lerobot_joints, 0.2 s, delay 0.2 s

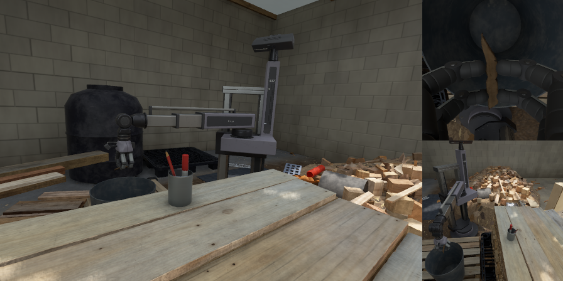R joints 49 134 140 0 -90 81, 544 -571 616, 0 -1 -100, -65 -76 0, 10, tips 18 -14 130, 18 11 130, -18 12 130, -18 -13 130. Torso joints 532. Camera 1498 17 974, -97 -15 -18, -16 99 5
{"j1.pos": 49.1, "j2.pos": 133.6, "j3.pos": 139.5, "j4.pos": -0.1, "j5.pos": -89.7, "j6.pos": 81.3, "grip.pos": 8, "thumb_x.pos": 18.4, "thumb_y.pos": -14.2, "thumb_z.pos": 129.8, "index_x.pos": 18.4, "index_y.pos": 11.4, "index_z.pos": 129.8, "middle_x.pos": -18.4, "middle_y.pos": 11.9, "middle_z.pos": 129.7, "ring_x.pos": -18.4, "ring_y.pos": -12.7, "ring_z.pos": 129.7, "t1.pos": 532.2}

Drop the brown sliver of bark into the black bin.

{"j1.pos": 49.1, "j2.pos": 133.5, "j3.pos": 139.4, "j4.pos": -0.1, "j5.pos": -89.6, "j6.pos": 81.3, "grip.pos": 0, "thumb_x.pos": 18.4, "thumb_y.pos": -11.2, "thumb_z.pos": 128.0, "index_x.pos": 18.4, "index_y.pos": 5.7, "index_z.pos": 126.7, "middle_x.pos": -18.4, "middle_y.pos": 5.0, "middle_z.pos": 126.5, "ring_x.pos": -18.4, "ring_y.pos": -5.1, "ring_z.pos": 126.1, "t1.pos": 489.5}
